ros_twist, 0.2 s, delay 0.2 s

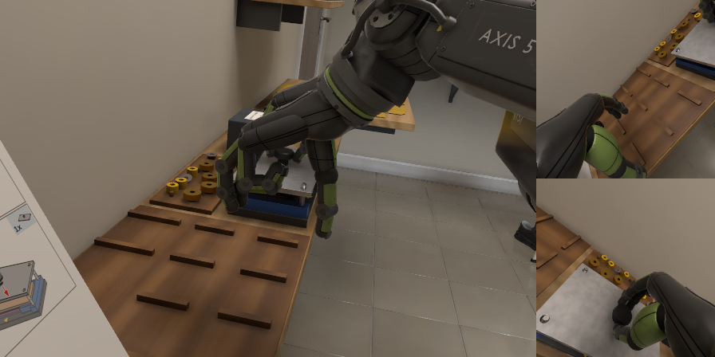R 436 -55 82, 11 0 -99, 99 -3 11, 27, tips 14 25 124, 24 67 125, 6 67 125, -10 43 56, -22 42 51. L 393 254 116, 1 0 -100, -96 27 -1, 84, tips 15 3 124, 24 -96 125, 6 -96 125, -10 -40 66, -21 -39 60. Base. Camera 330 717 327, 15 -92 -35, -98 -20 10

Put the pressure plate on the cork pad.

right_twist: {linear: {x: 0.000, y: -0.001, z: -0.017}, angular: {x: 0.00, y: 0.00, z: 0.00}}
right_gripper: {position: 0.012}
right_thumb: {thumb_x: 0.000, thumb_y: 0.000, thumb_z: 0.000}
right_index: {index_x: 0.000, index_y: 0.000, index_z: 0.000}
right_middle: {middle_x: 0.000, middle_y: 0.000, middle_z: 0.000}
right_ring: {ring_x: 0.000, ring_y: 0.000, ring_z: 0.000}
right_little: {little_x: 0.000, little_y: 0.000, little_z: 0.000}
left_twist: {linear: {x: -0.002, y: 0.000, z: 0.001}, angular: {x: 0.00, y: 0.00, z: 0.00}}
left_gripper: {position: 0.084}
left_thumb: {thumb_x: 0.000, thumb_y: 0.000, thumb_z: 0.000}
left_index: {index_x: 0.000, index_y: 0.000, index_z: 0.000}
left_middle: {middle_x: 0.000, middle_y: 0.000, middle_z: 0.000}
left_ring: {ring_x: 0.000, ring_y: 0.000, ring_z: 0.000}
left_little: {little_x: 0.000, little_y: 0.000, little_z: 0.000}
cmd_vel: {linear: {x: 0.000, y: 0.000}, angular: {z: 0.00}}
